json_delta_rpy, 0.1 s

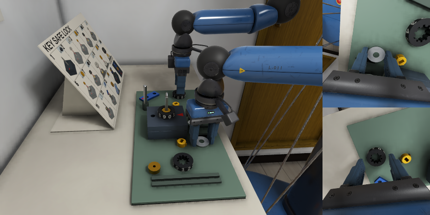R 453 -198 52, 0 0 -100, 5 100 0, 59. L 426 63 23, 0 1 -100, 99 13 0, 40. Base. Camera 576 501 426, -7 -83 -55, -100 7 1

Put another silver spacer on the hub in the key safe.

{"left": {"grip": 0.28}}
